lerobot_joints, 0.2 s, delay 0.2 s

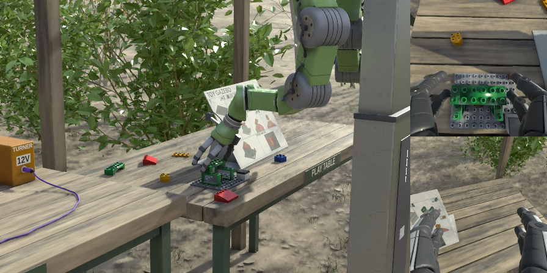R joints 77 -13 45 89 77 -104 75, 354 -618 339, 77 -26 -58, -31 -95 1, 126, tips 18 -74 147, 18 74 147, -18 74 147, -18 -74 147. L joints -30 -39 44 80 2 -69 143, 424 74 72, 51 0 -86, -1 -100 0, 109, tips 18 63 147, 18 -62 147, -18 -60 148, -18 61 148. Torso joints 778. Base. Camera -629 1782 585, 52 -83 -21, -85 -53 0
{"right_j1.pos": 77.5, "right_j2.pos": -12.7, "right_j3.pos": 45.1, "right_j4.pos": 88.8, "right_j5.pos": 77.4, "right_j6.pos": -104.5, "right_j7.pos": 74.6, "right_grip.pos": 100, "right_thumb_x.pos": 18.4, "right_thumb_y.pos": -73.9, "right_thumb_z.pos": 146.7, "right_index_x.pos": 18.4, "right_index_y.pos": 73.7, "right_index_z.pos": 146.7, "right_middle_x.pos": -18.4, "right_middle_y.pos": 73.7, "right_middle_z.pos": 146.7, "right_ring_x.pos": -18.4, "right_ring_y.pos": -73.7, "right_ring_z.pos": 146.7, "left_j1.pos": -29.6, "left_j2.pos": -39.0, "left_j3.pos": 44.5, "left_j4.pos": 79.8, "left_j5.pos": 2.2, "left_j6.pos": -69.2, "left_j7.pos": 143.3, "left_grip.pos": 86, "left_thumb_x.pos": 18.3, "left_thumb_y.pos": 62.8, "left_thumb_z.pos": 146.5, "left_index_x.pos": 18.4, "left_index_y.pos": -62.2, "left_index_z.pos": 146.6, "left_middle_x.pos": -18.4, "left_middle_y.pos": -60.2, "left_middle_z.pos": 147.8, "left_ring_x.pos": -18.4, "left_ring_y.pos": 60.5, "left_ring_z.pos": 147.6, "t1.pos": 778.1, "forward.pos": 0.0, "left.pos": 0.0, "turn_left.pos": 0.0}

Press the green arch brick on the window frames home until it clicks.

{"right_j1.pos": 77.5, "right_j2.pos": -12.7, "right_j3.pos": 45.1, "right_j4.pos": 88.8, "right_j5.pos": 77.4, "right_j6.pos": -104.5, "right_j7.pos": 74.6, "right_grip.pos": 100, "right_thumb_x.pos": 18.4, "right_thumb_y.pos": -73.8, "right_thumb_z.pos": 146.7, "right_index_x.pos": 18.4, "right_index_y.pos": 73.6, "right_index_z.pos": 146.7, "right_middle_x.pos": -18.4, "right_middle_y.pos": 73.6, "right_middle_z.pos": 146.7, "right_ring_x.pos": -18.4, "right_ring_y.pos": -73.6, "right_ring_z.pos": 146.7, "left_j1.pos": -28.5, "left_j2.pos": -41.5, "left_j3.pos": 46.9, "left_j4.pos": 82.9, "left_j5.pos": 4.2, "left_j6.pos": -72.3, "left_j7.pos": 142.2, "left_grip.pos": 87, "left_thumb_x.pos": 18.3, "left_thumb_y.pos": 62.2, "left_thumb_z.pos": 146.5, "left_index_x.pos": 18.4, "left_index_y.pos": -61.9, "left_index_z.pos": 146.5, "left_middle_x.pos": -18.4, "left_middle_y.pos": -61.8, "left_middle_z.pos": 146.9, "left_ring_x.pos": -18.4, "left_ring_y.pos": 62.4, "left_ring_z.pos": 147.0, "t1.pos": 778.1, "forward.pos": -0.1, "left.pos": 0.0, "turn_left.pos": 0.0}
